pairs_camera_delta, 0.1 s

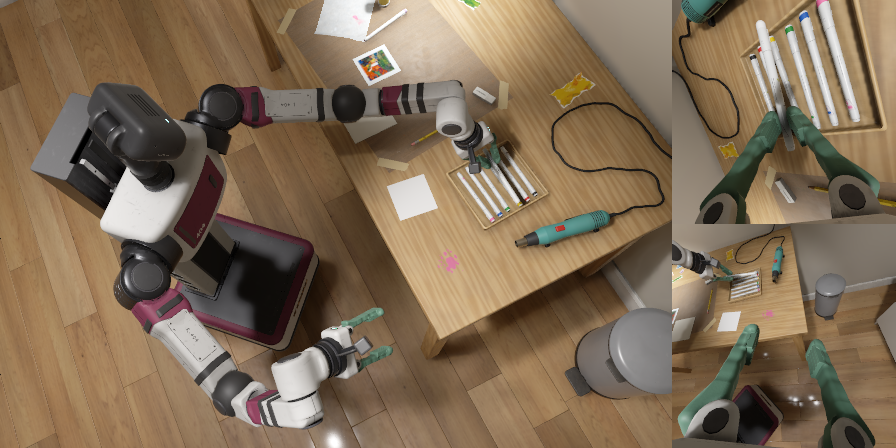R 82 208 1103, 72 -21 66, 23 97 7, 60. L 379 -158 1412, 60 36 72, -77 51 39, 9. Camera 2147, -9 -33 -94

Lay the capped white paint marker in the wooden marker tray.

R: position x=+0 y=+0 z=+0 | L: position x=+3 y=+7 z=+25 rotation rx=-0.1 ry=+0.1 rz=-0.1 grip=-9
